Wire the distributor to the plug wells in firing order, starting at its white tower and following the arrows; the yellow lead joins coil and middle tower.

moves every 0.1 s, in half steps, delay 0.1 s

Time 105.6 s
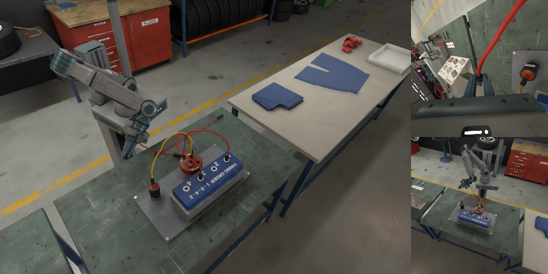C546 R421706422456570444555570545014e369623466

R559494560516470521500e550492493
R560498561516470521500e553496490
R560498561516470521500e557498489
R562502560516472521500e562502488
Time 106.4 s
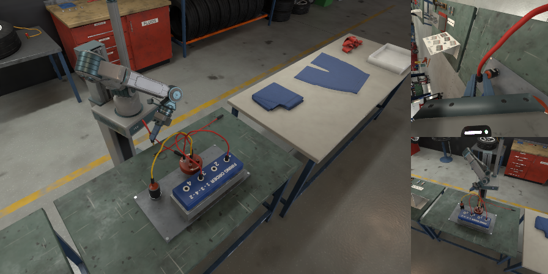C546 R446706448459570442506566575014e395622463

R563510559516472521500e578506506
R564512556517470522500e580508509
R564516553516470523500e583504517
R565516554514470522500e583510514
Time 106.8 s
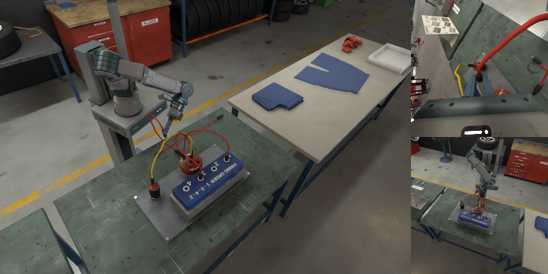C546 R459708460460570441479556580014e412622465

R567518553514470522500e581512518
R567522547516470521500e580516520
R568526543514470522500e578524518
R572528538514470522500e577524522
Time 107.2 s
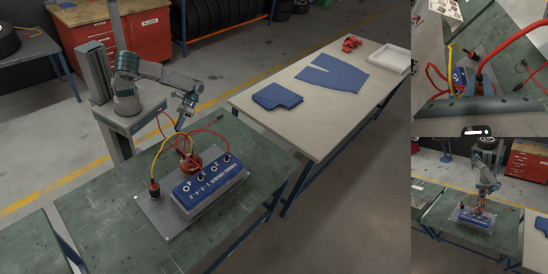C546 R473713470462570440454542578014e429626469

R574530525514470522500e574532517
R574534514514470522500e568546504
R572540497514470522500e559550500
R568544480513470523500e552538510
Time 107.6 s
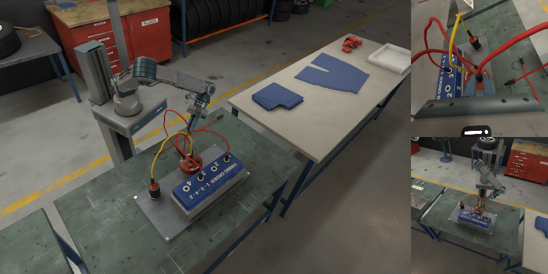C546 R488720473464570439432525569014e443635471

R556544461513470523500e538534503
R544544444513470521500e523540487
R527546428512472519500e506542471
R513544419510476518500
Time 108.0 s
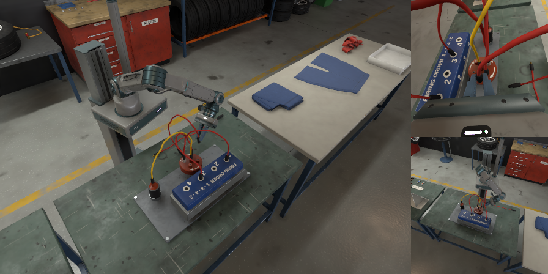C546 R498730463465570438417507555014e449643469

R498536426508484512500
R489526443504490507500
R489514470
R495504488
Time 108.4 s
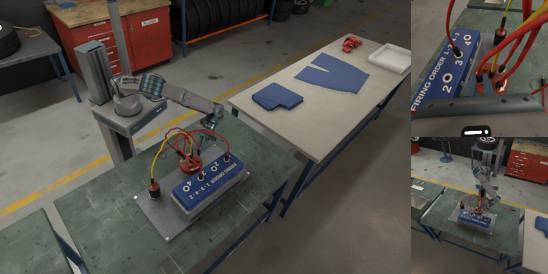C546 R497736451466570437412500547014e447646464

hold
hold
hold
hold
